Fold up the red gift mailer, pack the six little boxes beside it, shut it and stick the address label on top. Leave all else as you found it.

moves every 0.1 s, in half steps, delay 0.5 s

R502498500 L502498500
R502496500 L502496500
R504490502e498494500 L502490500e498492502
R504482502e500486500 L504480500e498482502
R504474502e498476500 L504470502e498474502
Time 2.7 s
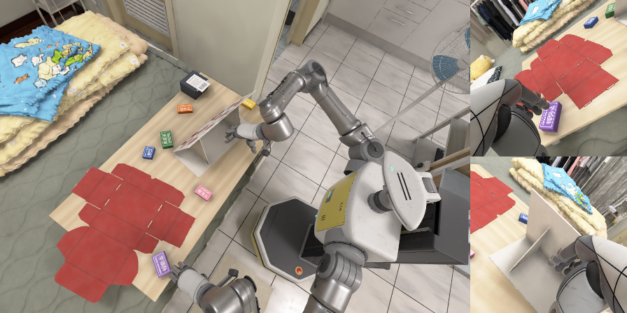C564 R524702361500600500411500546104t509490633i525612635m507613635r489613631e592661423 L483721241500600500589500454104t509510633i525388635m506387635r489387631e550715167

R502466500e498468500 L504464502e498466502
R502456500e498460498 L502456500e498458502
R502450500e498456498 L502452500e498454500
R504444500e500452498 L502442500e494448500
R504448502e500456498 L502446500e496452502
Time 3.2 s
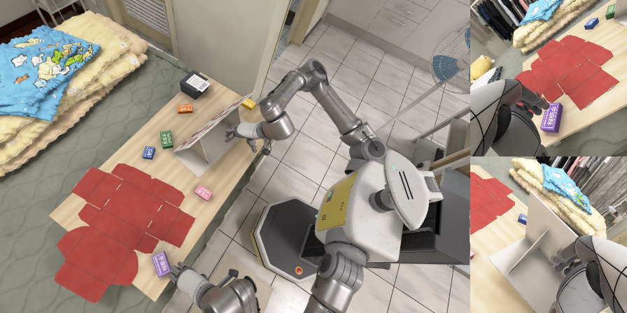C564 R524698361500600500411500546104t509490633i525612635m507613635r489613631e592658423 L483717241500600500589500454104t509510633i525388635m506387635r489387631e550712167

R504454502e498458500 L504452500e498456502
R502452502e498456500 L504452502e498454502
R502452500e498454498 L504452502e498452500
R504456500e498460500 L504456500e498456500
R504456500e498462500 L502456500e498458502
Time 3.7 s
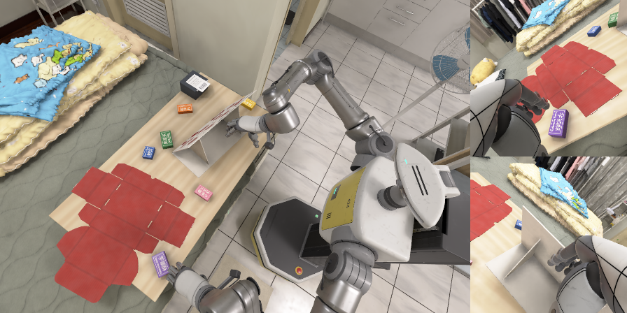C564 R524687361500600500411500546104t509490633i525612635m507613635r489613631e592647423 L483706241500600500589500454104t509510633i525388635m506387635r489387631e549700167

R504454500e498458500 L502452500e498456502
R502452502e498454500 L502450502e498452502
R504454502e498456500 L504452500e498454502
R504452500e498456500 L504452500e498454502
R504452500e498454498 L504450500e498452502
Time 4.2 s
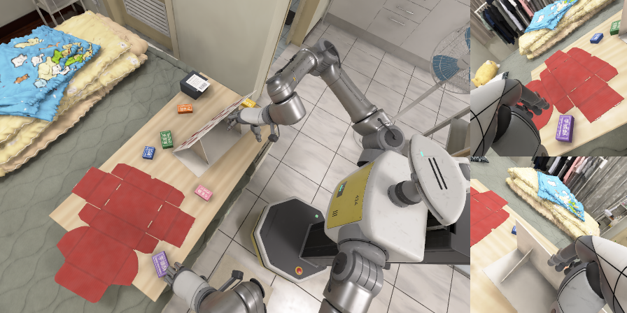C564 R524675361500600500411500546104t509490633i525612635m507613635r489613631e592635423 L483695241500600500589500454104t509510633i525388635m506387635r489387631e549689167

R502450500e498454498 L504450502e496450502
R502452502e498458500 L502452502e498454502
R504452502e498458500 L502452500e498454502
R504452502e498454500 L502450500e498452502
R504452500e498454498 L504450500e498452500
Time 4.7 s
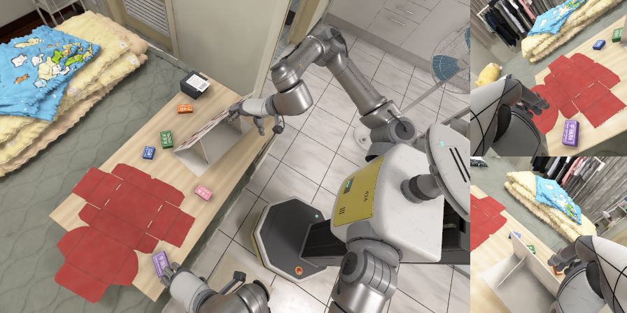C564 R524663361500600500411500546104t509490633i525612635m507613635r489613631e592623423 L483682241500600500589500454104t509510633i525388635m506387635r489387631e549677167

R502456500e498458498 L504454500e498456502
R502456500e498460500 L504456500e498458502
R504452502e498456500 L504452502e498454502
R504450502e498454500 L504450502e498452502
R504452500e498454500 L504450502e498452502
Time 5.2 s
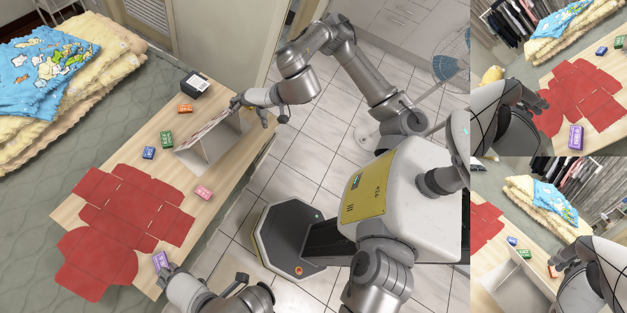C564 R524651361500600500411500546104t509490633i525612635m507613635r489613631e592611423 L483670241500600500589500454104t509510633i525388635m506387635r489387631e549665167

R504452500e498456498 L504450500e498452502
R504452500e498456500 L502452500e498454502
R504452502e498456500 L502454500e498454502
R504454502e498456500 L504454502e498454502
R504460502e498460500 L504458500e500458500
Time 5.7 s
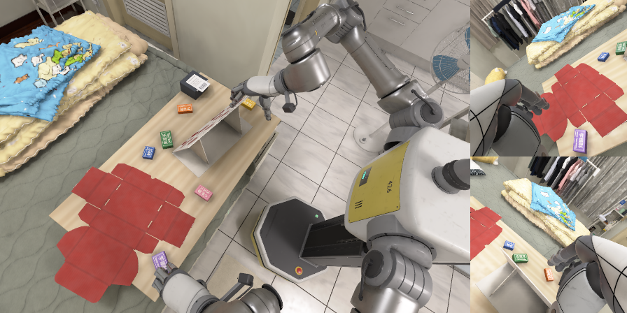C564 R524639361500600500411500546104t509490633i525612635m507613635r489613631e592599423 L483659241500600500589500454104t509510633i525388635m506387635r489387631e549653167

R504468500e498466500 L504464500e500464502
R502474500e496476500 L504474500e500474502
R502482500e498486500 L504482502e498482502
hold
hold
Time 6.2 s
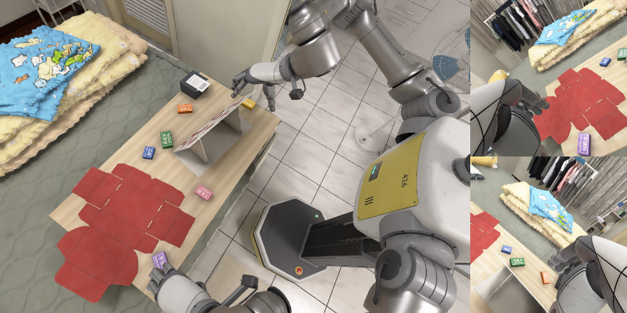C564 R524628361500600500411500546104t509490633i525612635m507613635r489613631e592588423 L483647241500600500589500454104t509510633i525388635m506387635r489387631e550641167

hold
hold
hold
R508500496496500500500
R512504488488502498500e502506504
R517510481480504495500e504508506 L502496500
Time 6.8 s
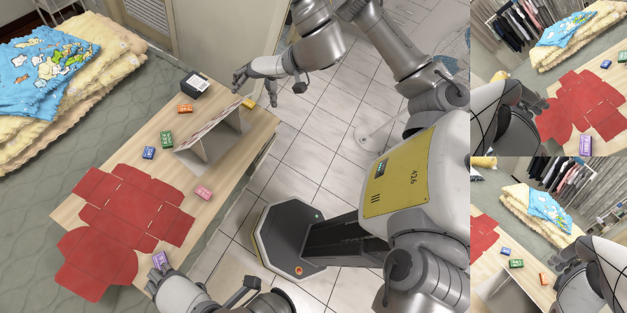C564 R524625361500600500411500546104t509490633i525612635m507613635r489613631e592584423 L483644241500600500589500454104t509510633i525388635m506387635r489387631e550638167

R523512471470506493500e506512508
R531514461462508489500e508520512
R538512453455510484500e510524514
R544508445445514480500e515526519
R548500438437520476500e519526521
R550488434429526472500e523528523
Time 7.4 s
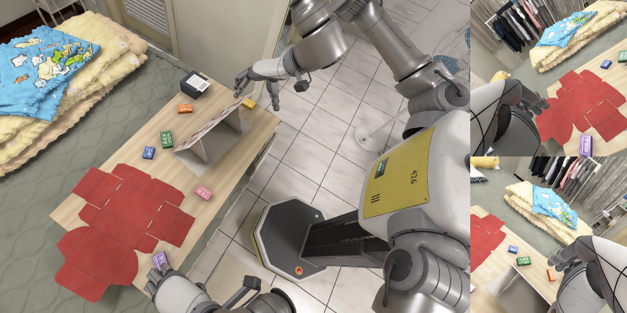C564 R526627356503599487412509548104t509490633i525612635m507613635r489613631e593585425 L483644241500600500589500454104t509510633i525388635m506387635r489387631e550638167

R550470434421532463500e525536525
R546454438418538455500e525542525
R540436445412546447500e531540525
R528420457408550439500e537540527
R511406474406556429500e539546529
